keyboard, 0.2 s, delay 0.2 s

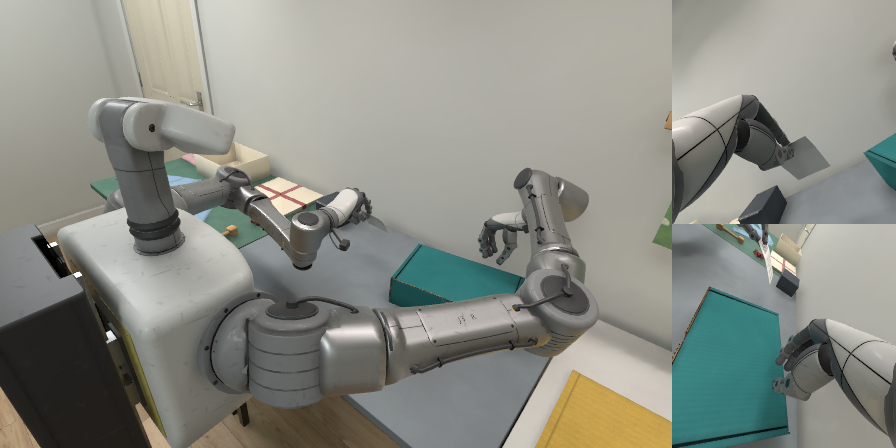R 412 574 813, 0 100 0, -53 0 85, 20, tips 16 33 134, 25 69 135, 6 68 135, -11 69 131. L 91 520 939, 50 62 61, -39 78 -48, 0, tips 18 -44 133, 18 -55 134, 7 -49 67, -11 -47 60. Base. Camera 724, 0 51 86, 100 -1 0

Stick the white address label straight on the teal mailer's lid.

R> a2 f5 L> d32 s34 q1
